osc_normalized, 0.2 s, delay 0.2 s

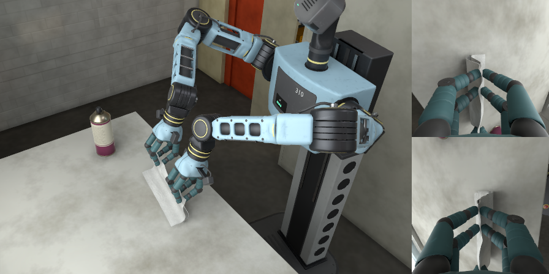R 542 -58 72, 38 1 -93, -93 -3 -38, 0, tips 19 -9 129, 19 6 128, -19 8 129, -19 -8 129. L 536 108 75, 38 2 -93, 92 4 38, 0, tips 19 9 130, 19 -6 129, -19 -8 130, -19 8 130. Camera 791 780 847, -34 -70 -62, -91 42 3

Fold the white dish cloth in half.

[-0.133, 0.000, -0.089, 0.000, 0.000, 0.000, 1.00, 0.000, 0.000, 0.000, 0.000, 0.000, 0.000, 0.000, 0.000, 0.000, 0.000, 0.000, 0.000, -0.136, -0.008, -0.092, 0.000, 0.000, 0.000, 1.00, 0.000, 0.000, 0.000, 0.000, 0.000, 0.000, 0.000, 0.000, 0.000, 0.000, 0.000, 0.000]
